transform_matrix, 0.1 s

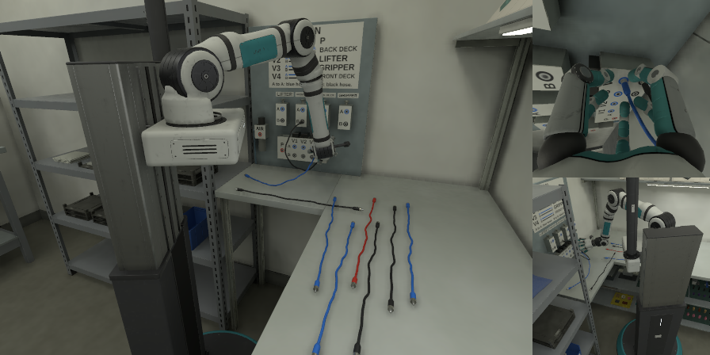R 495 576 152, 18 95 -26, -69 -6 -72, 49, tips 0 -31 147, 29 -10 147, 11 33 143, -13 29 142, -29 -10 147. Base. Camera 224 -713 530, 1 93 -37, 100 -2 -2
matrix: 0.698 -0.692 0.185 0.495 -0.314 -0.064 0.947 0.576 -0.643 -0.719 -0.262 0.152; gripper: 0.049; thumb: 0.000 -0.031 0.147; index: 0.029 -0.010 0.147; middle: 0.011 0.033 0.143; ring: -0.013 0.029 0.142; little: -0.029 -0.010 0.147
base: 0.000 0.000 0.000

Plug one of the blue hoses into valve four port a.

matrix: 0.697 -0.692 0.185 0.497 -0.315 -0.064 0.947 0.575 -0.644 -0.719 -0.263 0.153; gripper: 0.047; middle: 0.016 0.027 0.147; ring: -0.017 0.025 0.146
